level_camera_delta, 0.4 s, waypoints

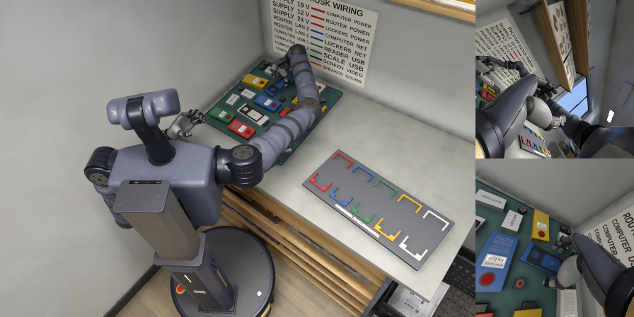R 39 1084 1209, 0 100 -1, -53 1 85, 67, tips 15 6 125, 24 88 126, 6 88 125, -10 40 66, -21 39 60. L -284 873 792, 72 -38 -59, -48 34 -81, 52, tips 15 -14 124, 21 -80 125, 4 -80 125, -12 -81 122, -27 -83 109. Base. Camera 1154, -12 80 58, 99 15 0

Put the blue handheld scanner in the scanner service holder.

R493517521501491500501t500499500i500500500m500501501l500500500 L500500500500500500500t500501500i500500500m500500500r500500500l499499501 B500500500
